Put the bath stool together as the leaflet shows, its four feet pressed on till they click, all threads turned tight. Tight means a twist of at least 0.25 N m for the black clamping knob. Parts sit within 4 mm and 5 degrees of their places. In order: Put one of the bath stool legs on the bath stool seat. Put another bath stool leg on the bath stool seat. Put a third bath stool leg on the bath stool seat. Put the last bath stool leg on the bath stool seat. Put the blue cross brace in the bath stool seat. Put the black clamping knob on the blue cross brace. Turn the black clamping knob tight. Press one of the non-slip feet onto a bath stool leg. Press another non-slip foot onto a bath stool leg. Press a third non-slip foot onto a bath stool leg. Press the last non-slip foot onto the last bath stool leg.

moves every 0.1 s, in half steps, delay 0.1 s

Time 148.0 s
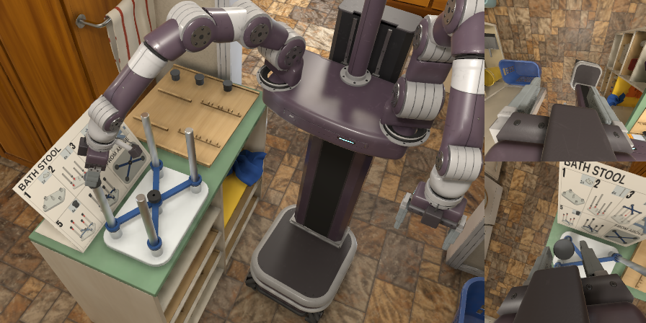C550 R406732422463593497491500600057e476640457 L602711365503600493415506552094e608610423

R553478611497528495500
R555488623497532495500
R557494625498534496500
R558498623498534496500e527456552 Le498502499
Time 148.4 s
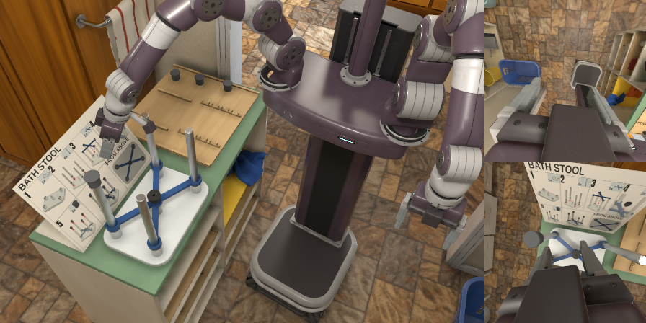C550 R416726442464593500509503600057e483628468 L603711366503600493415506552094e608610423

R558502623500536494508
R557506625500536494500
R558512626500538494507
R559516624498540496500
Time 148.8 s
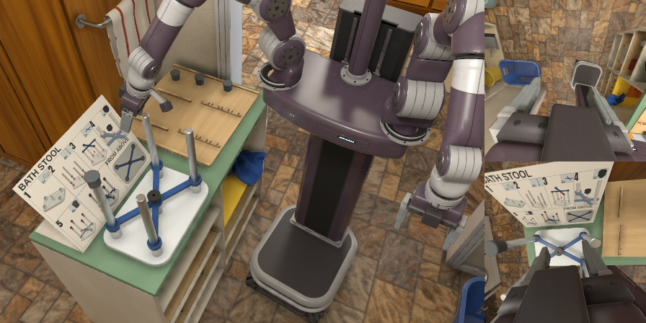C550 R427726467468594507533504594065e489620479 L602711365503600493415506552094e608611423

R559518624500542497500
R559524622501542496500
R559528622501544496500
R558532620501544496500
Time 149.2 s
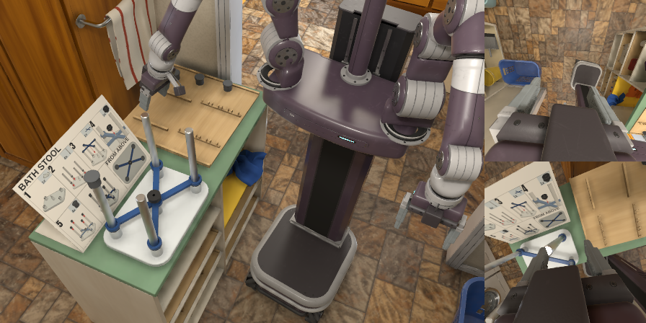C550 R439730492473595514558505581072e494618489 L602711366503600493415506552094e608611423

R558536620500546497500
R557542617500548497500
R557546617500548497500
R557548615500548497500
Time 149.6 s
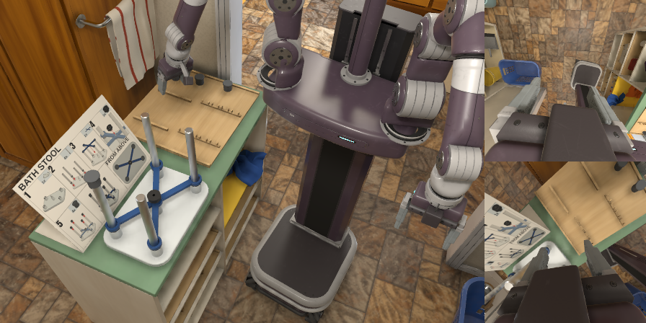C550 R451738516481596520581504558072e495622500 L602711366503600493415506552094e608611423

R556550613500548497500
R556552611501546496500e494546563
R557558609501544496500e490548570
R555562608500544497500e496556573 Le500500500
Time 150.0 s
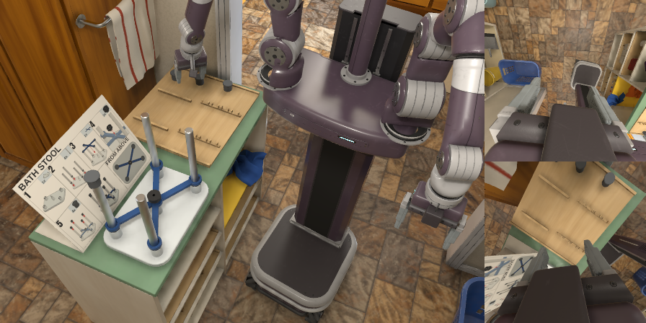C550 R462749539490597523596503529072e494630512 L603711366502600493415506552094e608611423

R552562605500542500500e500558574
R554564604501540498500e504564575 Le500498500
R552568602500540497500e505570578 Le500498500
R551568601498538499500e508568580
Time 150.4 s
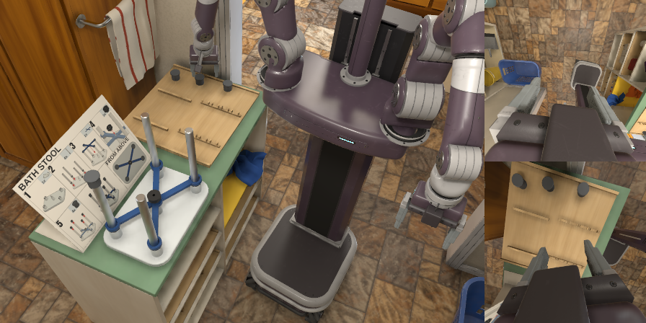C550 R473763560499597523600502499072e493642529 L602711366502600493415506552094e608611423

R551572601500536500500e511574583
R550574598500534500500
R549574594500534500500
R544574585500530500500
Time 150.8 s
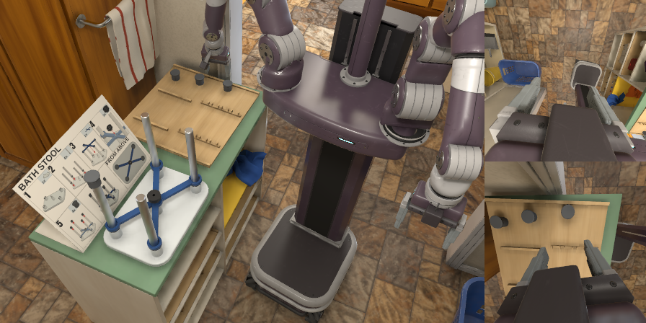C550 R483778580505598520596500474072e495657547 L602711366502600493415506552094e608611423

R537574571500524500500
R523558544503514500500
R510542519503508500500
R503522505
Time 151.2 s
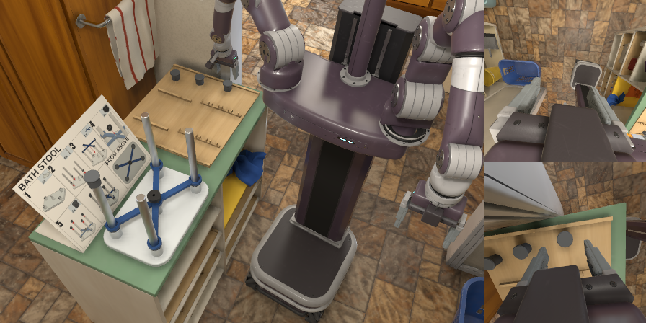C550 R490793594509598518591499458072e498672559 L602711366502600493415506552094e608611423

hold
R500498500
hold
hold
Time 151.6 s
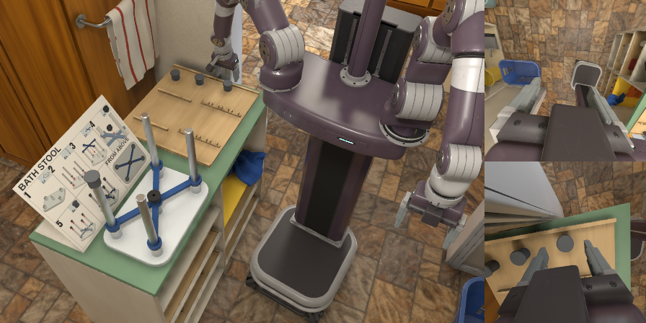C550 R491796595509598518590500456072e498676559 L602711366503600493415506552094e608611423

hold
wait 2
R500498494
hold
hold
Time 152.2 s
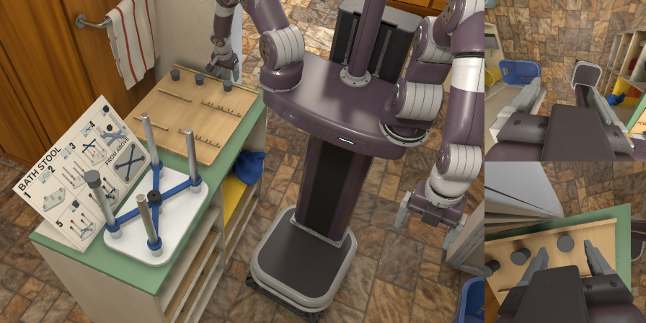C550 R490796595509598519590500456072e498676559 L602711366503600493415506552094e608611423

hold
R503514500500500500484
R502530501
R502544501
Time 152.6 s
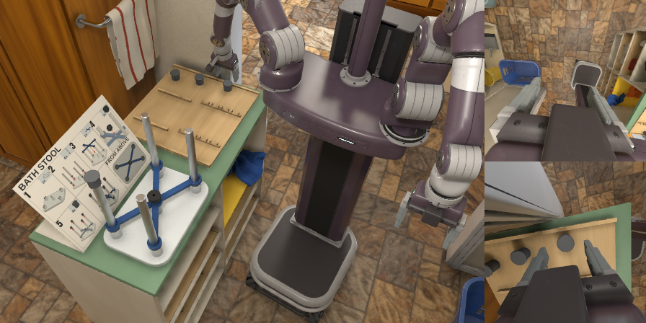C550 R490797595509598519590500456060e498677559 L602711366503600493415506552094e608611423

R502548501
R502544501
R500534500502500501500
R501518498
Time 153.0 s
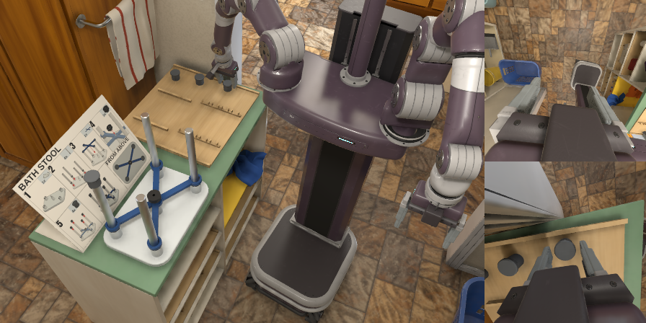C550 R491806596510598518590499456056e498686560 L602711366503600493415506552094e608611423

hold
hold
R498498499500500500460
R498498499500500500460
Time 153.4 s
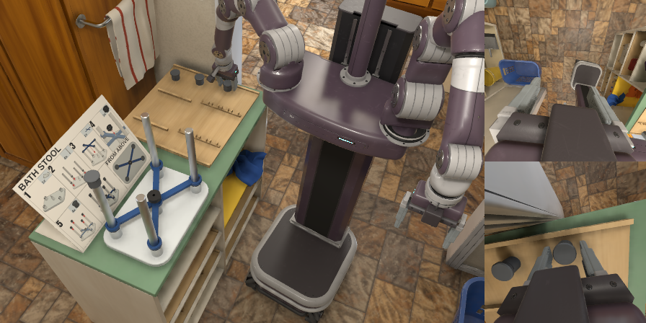C550 R491809596509598519590500456056e498689559 L602711366503600493415506552094e608611423

R501498498500500500460
R501498498500500500490
R501498498500500500490
R500498497500500500490
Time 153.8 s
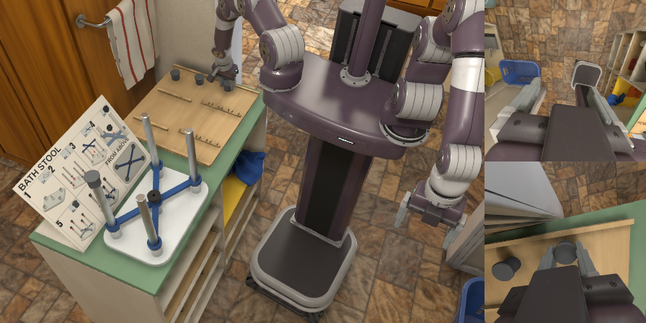C550 R491809596509598518590500456040e498689559 L602711366503600493415506552094e608611423

hold
hold
R501498498
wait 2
R501482498
R500464497
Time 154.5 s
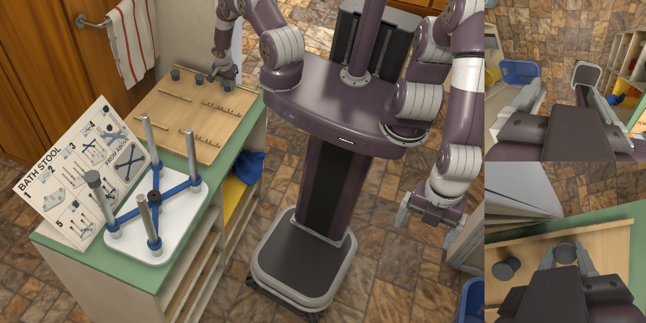C550 R491809596509598518590500456040e498689559 L602711366503600493415506552094e608611423

R499442492500498500500
R495428478500494500500
R487420447500488500500
R479420417500480500500
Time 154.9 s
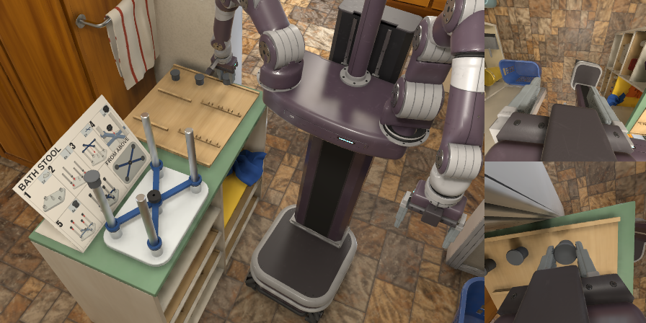C550 R490797593508598519591501459040e498678558 L602711366503600493415506552094e608611423

R475422397498474499500
R474422389498472499500
R473426387498470499500
R473430387498468499500
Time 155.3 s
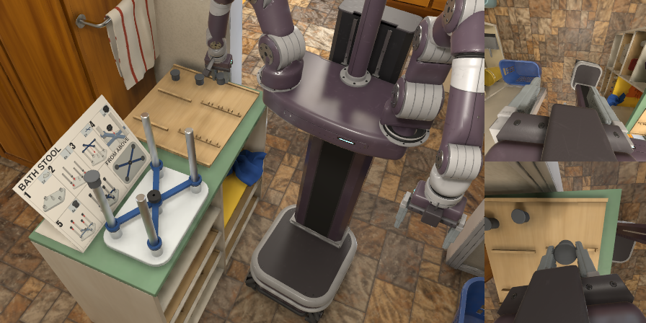C550 R484780573505597522597501476040e497661542 L602711366503600493415506552094e608611423

R471432386497464497500
R470434385497460497500e494428424
R470436385496458499500
R468438383497454500500
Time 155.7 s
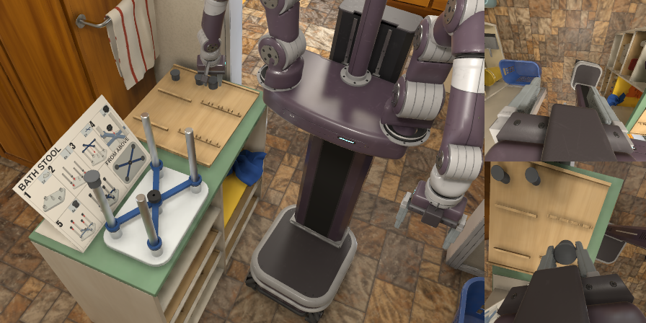C550 R478766550500597523600499503040e497646524 L602711366503600493415506552094e608611423

R469442382497452500500
R471440380497450500500
R469442379496446499500
R468446381496444499500
